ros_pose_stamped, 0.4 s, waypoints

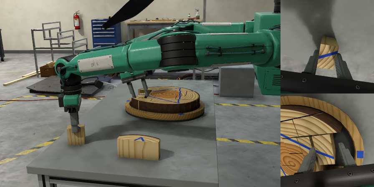R 619 70 63, -28 -1 -96, 96 5 -28, 50. L 742 446 52, 0 0 -100, -39 92 0, 35. Camera 243 1321 441, 28 -92 -27, -96 -28 -3
right_pose: {position: {x: 0.6187, y: 0.0696, z: 0.0627}, orientation: {x: -0.681, y: -0.718, z: 0.101, w: 0.097}}
right_gripper: {position: 0.0496}
left_pose: {position: {x: 0.7418, y: 0.4462, z: 0.0515}, orientation: {x: 0.198, y: -0.980, z: 0.002, w: 0.000}}
left_gripper: {position: 0.0355}

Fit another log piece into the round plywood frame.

right_pose: {position: {x: 0.6200, y: 0.0586, z: 0.1326}, orientation: {x: -0.681, y: -0.719, z: 0.100, w: 0.097}}
left_pose: {position: {x: 0.7406, y: 0.4326, z: 0.1148}, orientation: {x: 0.128, y: -0.992, z: 0.012, w: 0.001}}
left_gripper: {position: 0.0001}
